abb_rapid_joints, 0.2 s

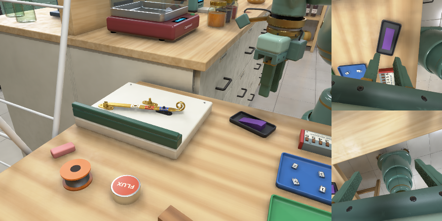R joints 113 6 -109 96 -97 86 -121, 411 22 261, 0 0 -100, 0 -100 0, 110. L joints -51 53 37 136 91 -105 37, 202 432 108, 1 0 -100, -25 -97 0, 28. Torso joints 380. Camera 123 1000 350, 45 -74 -50, -85 -53 2
T_ROB_R: MoveAbsJ [113.5,6.5,-109.2,95.8,-97.4,85.6,-121.4], vmax, fine, tool0;
T_ROB_R: g_MoveTo 110.0;
T_ROB_L: MoveAbsJ [-51.2,52.6,36.6,135.7,91.4,-105.2,37.3], vmax, fine, tool0;
T_ROB_L: g_MoveTo 28.2;
Set_torso [380.5];

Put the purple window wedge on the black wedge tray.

T_ROB_R: MoveAbsJ [113.5,6.5,-109.2,95.9,-97.4,85.6,-121.3], vmax, fine, tool0;
T_ROB_L: MoveAbsJ [-50.7,52.3,38.8,136.8,94.8,-108.7,39.0], vmax, fine, tool0;
